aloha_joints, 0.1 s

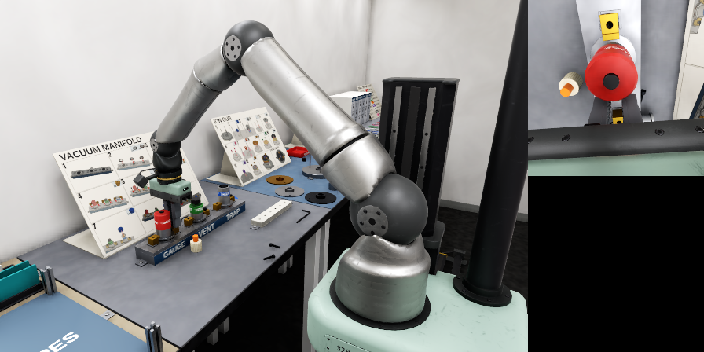R joints 100 44 2 89 -2 47 -96, -41 -575 69, 0 0 -100, 0 -100 0, 12. Torso joints 514. Base. Camera 582 109 494, -81 -50 -31, -53 85 -1
[1.739, 0.769, 0.041, 1.553, -0.041, 0.821, -1.682, 0.11, 0.514, 0.000, 0.000, 0.000]

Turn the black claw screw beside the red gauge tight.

[1.743, 0.772, 0.042, 1.546, -0.041, 0.824, -1.685, 0.11, 0.513, 0.000, 0.000, -0.001]
